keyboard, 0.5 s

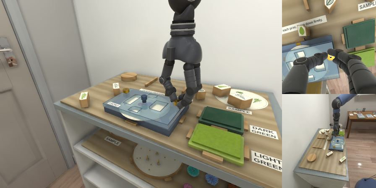R 103 202 389, 0 100 -1, 63 0 -77, 5, tips 0 -15 175, 15 4 172, -15 22 179. Camera 276, -2 43 90, 100 5 0

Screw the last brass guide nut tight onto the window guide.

> d3 e54 x5 thumb 0 -3 2 index 0 13 6 middle 0 -2 -1
